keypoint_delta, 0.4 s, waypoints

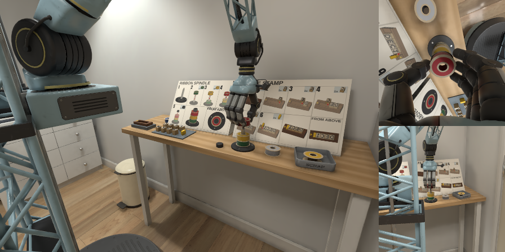R 214 217 733, -3 100 -2, -86 -4 -51, 48, tips 0 -35 175, 30 31 178, 0 36 178, -30 31 178. Base. Camera 347, -2 31 95, 100 6 0

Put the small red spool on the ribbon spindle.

R500527500488499492513501507t500503500i500501500m500495499r500500500
